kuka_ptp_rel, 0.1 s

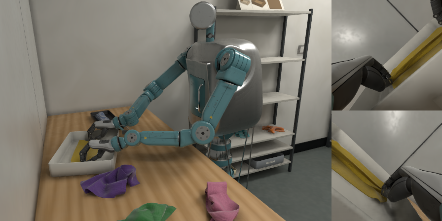R joints 56 13 -81 68 -25 -62 98, 657 -88 28, 56 -9 -82, 81 -12 57, 0, tips 16 43 122, 20 57 125, 5 55 124. L joints 32 8 -23 70 -11 -21 28, 677 149 29, 57 -8 -82, -81 13 -58, 0, tips 16 -44 122, 19 -57 125, 4 -56 124. Torso joints 296. Base. Camera 596 1167 532, -24 -93 -29, -97 25 -2

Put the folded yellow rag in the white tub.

R: PTP_REL {A1 -0.33, A2 -0.03, A3 -0.19, A4 0.17, A5 -0.90, A6 -0.37, A7 0.50}
L: PTP_REL {A1 -0.46, A2 0.09, A3 0.10, A4 0.45, A5 -0.10, A6 0.01, A7 0.01}
